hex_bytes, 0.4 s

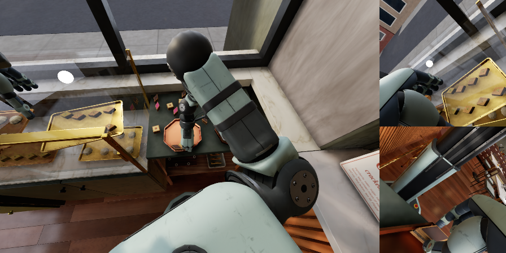R -1 593 257, -2 100 1, -3 1 -100, 13, tips 13 20 104, 13 55 106, 5 37 58, -9 35 51. L -352 223 209, 0 100 0, 50 0 -87, 81, tips 13 10 103, 18 -89 104, 3 -89 105, -11 -90 102. Base. Head -30 58. Camera 616, 0 85 53, 100 0 0

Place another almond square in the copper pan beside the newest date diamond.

800800800800800800C667FE7D480280083B802800800800800800800800800800800800800000800800800800800800800800800800800800800800800800800
